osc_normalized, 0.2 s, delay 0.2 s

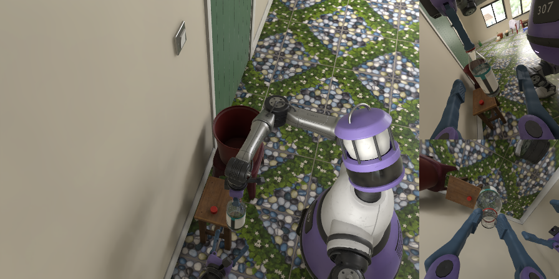R 439 7 785, 0 0 -100, -15 99 0, 27. L 417 153 729, -15 -98 -14, -98 17 -12, 100. Camera 273 665 2177, 20 -52 -83, -95 -31 -4

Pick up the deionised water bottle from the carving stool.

[-0.032, 0.114, -0.004, 0.000, 0.000, 0.000, 1.00, 0.007, -0.107, -0.100, -0.054, 0.064, 0.061, -1.00]
